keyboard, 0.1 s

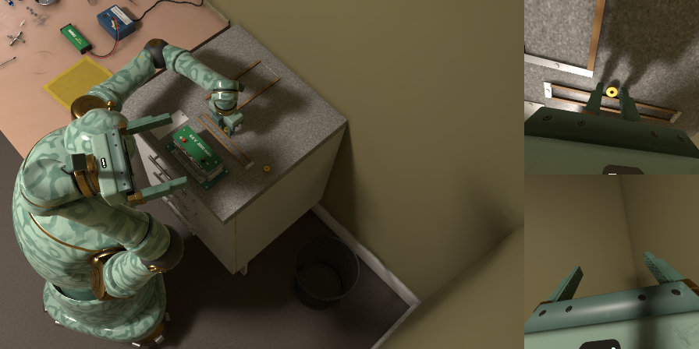R -115 763 424, 95 -10 29, 29 2 -96, 110. L -56 1493 916, 0 100 0, 70 0 -72, 29. Base. Camera 1508, 4 89 45, 100 -4 0

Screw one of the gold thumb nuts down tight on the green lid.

L> x18
